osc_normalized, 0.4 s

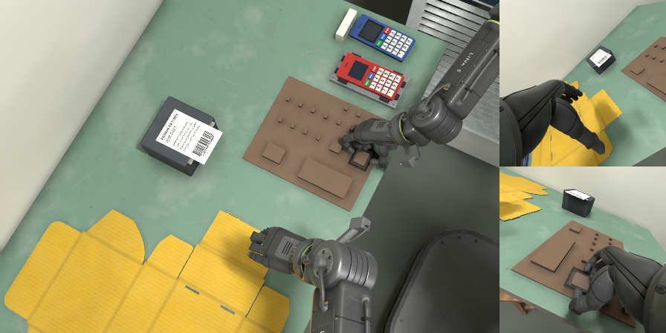R 460 -88 811, 1 37 -93, 100 -4 0, 22, tips 13 15 91, 14 62 92, 6 36 62, -8 34 55, -18 33 50. L 484 176 1011, 0 0 -100, -100 0 0, 81, tips 13 10 103, 18 -89 104, 3 -90 105, -11 -90 102, -24 -88 86. Camera 378 309 2010, 22 -22 -95, -88 -47 -9

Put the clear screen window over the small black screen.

[0.003, -0.005, 0.040, 0.000, 0.000, 0.000, 0.53, 0.000, 0.009, 0.000, -0.006, -0.010, 0.001, 0.000, 0.000, -0.015, 0.000, 0.000, -0.013, -0.002, 0.000, -0.016, 0.000, 0.000, 0.000, 0.000, 0.000, 0.000, -1.00, 0.000, 0.000, 0.000, 0.000, 0.000, 0.000, 0.000, 0.000, 0.000, 0.000, 0.000, 0.000, 0.000, 0.000, 0.000]
